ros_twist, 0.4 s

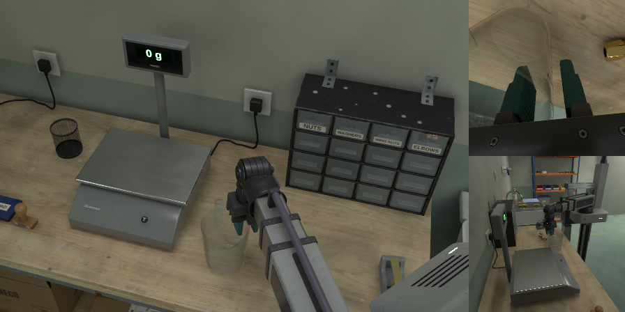R 318 -417 121, 6 4 -100, -83 -55 -7, 30. Base. Camera 128 422 1166, 19 -70 -69, -96 -27 2

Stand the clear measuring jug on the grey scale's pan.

twist: {linear: {x: 0.000, y: 0.000, z: 0.000}, angular: {x: 0.00, y: 0.00, z: 0.00}}
gripper: {position: 0.000}
cmd_vel: {linear: {x: 0.000, y: 0.000}, angular: {z: 0.000}}
